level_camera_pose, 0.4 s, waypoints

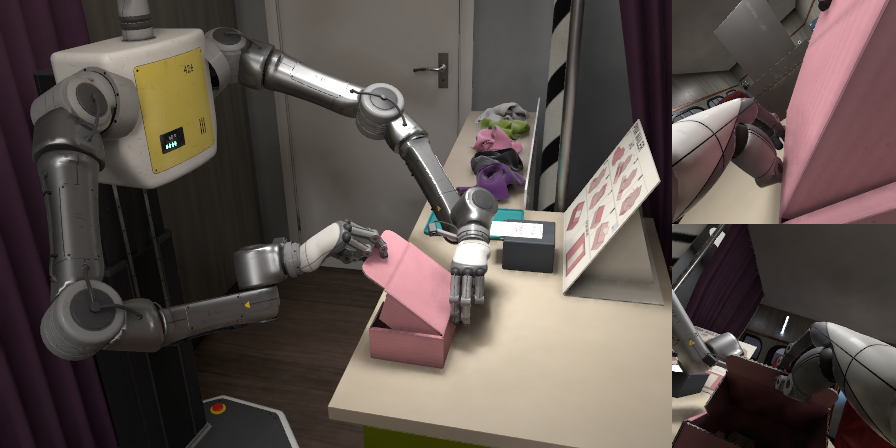R 43 564 1095, 87 47 13, 48 -86 -17, 0, tips 18 44 133, 25 57 135, 7 57 135, -11 47 60. L 194 686 1054, -9 91 -41, 21 42 88, 30, tips 15 -27 134, 25 -74 135, 7 -74 135, -11 -43 71. Base. Camera 1581, -3 41 91, 100 7 0
R511641524587547513548414483000t500500500i500500500m500500500r500500500 L548672513491591459521542588030t500500500i500500500m500500500r500500500 B500500500

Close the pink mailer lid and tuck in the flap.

R513645523598520510521402493000t502518493i499492497m499489495r500499500 Lt500500499i501500501
